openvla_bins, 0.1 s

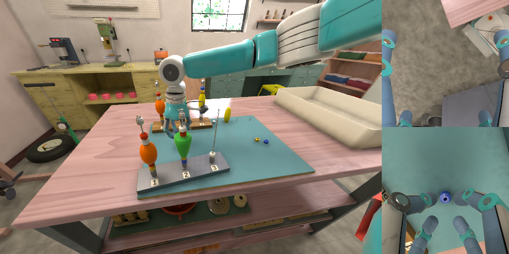R -45 23 463, 1 83 56, -84 31 -44, 30, tips 0 -21 123, 22 0 123, 0 22 123, -21 0 123. L -429 -118 61, 0 83 56, 85 -30 43, 126, tips 0 73 123, 73 0 123, 0 -73 123, -73 0 123. Base. Head -32 34. Camera 341, 0 -82 -57

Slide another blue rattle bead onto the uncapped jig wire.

128 129 129 128 128 128 61 128 128 128 128 128 128 128 128 128 128 128 128 128 128 128 128 128 128 255 128 128 128 128 128 128 128 128 128 128 128 128 128 128 128 128 128
